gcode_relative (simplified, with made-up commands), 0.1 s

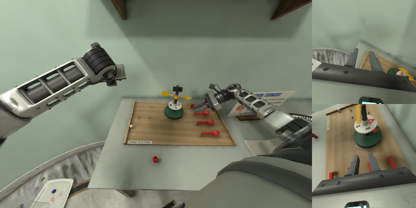R 412 -460 89, 38 64 -67, 86 -51 0, 28. L 590 -51 300, 75 -14 -65, -17 -98 0, 35. Base. Head -26 43. Camera 115 -36 546, 66 -32 -68, -43 -90 0

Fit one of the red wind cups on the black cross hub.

T1 G91 G1 X-1.3 Y-6.6 Z-3.1 A0.0 B0.0 C1.3 S28.1
